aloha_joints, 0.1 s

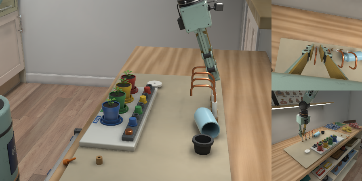R joints 2 27 111 -13 24 28, 814 -64 971, 30 -10 -95, -33 -94 0, 26. Torso joints 31. Base. Camera 348 -1257 1412, 16 91 -37, 98 -17 -1
[0.043, 0.477, 1.945, -0.225, 0.418, 0.482, 0.15, 0.031, 0.000, 0.000, 0.000]

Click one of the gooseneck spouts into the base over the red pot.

[0.043, 0.482, 1.947, -0.227, 0.411, 0.480, 0.00, 0.031, 0.000, 0.000, 0.000]
